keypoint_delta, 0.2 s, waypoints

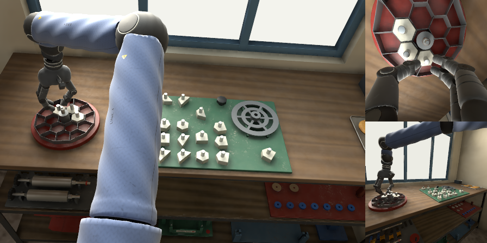R -414 912 883, -11 99 -6, -86 -13 -49, 26, tips 0 -25 177, 15 25 178, -15 22 178. Base. Camera 986, 6 74 67, 100 -7 0

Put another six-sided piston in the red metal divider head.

R500494501504501502496500497t500499500i500500500m500502500 B500500500
